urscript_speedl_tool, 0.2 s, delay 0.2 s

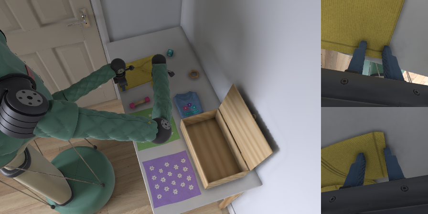R -17 1360 981, 0 100 0, -16 0 -99, 32. L -249 1361 952, 0 100 0, 40 0 -92, 28. Base. Camera 2155, -1 86 51, 100 1 0

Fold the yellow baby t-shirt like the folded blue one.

speedl(in_tool([-0.001, -0.012, 0.005, 0.00, -0.02, 0.00]), a=5) # right
rq_move(203) # right
speedl(in_tool([0.001, -0.011, 0.002, 0.01, 0.00, 0.00]), a=5) # left
rq_move(217) # left
set_base([0.000, 0.000, 0.00])
